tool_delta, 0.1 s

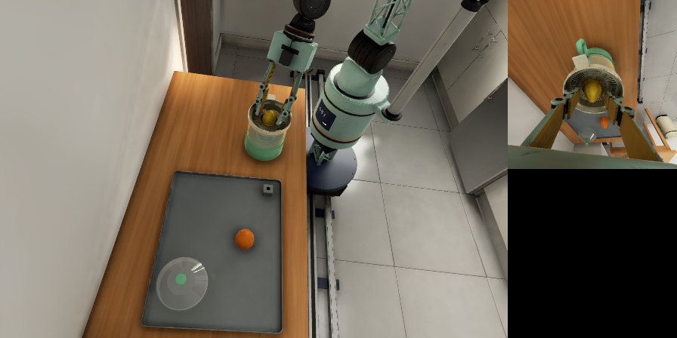R 130 711 664, -20 90 -38, 89 0 -46, 64. Base. Camera 903, 9 85 52, 99 -10 0

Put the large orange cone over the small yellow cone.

R489501481500500500500 B500500500
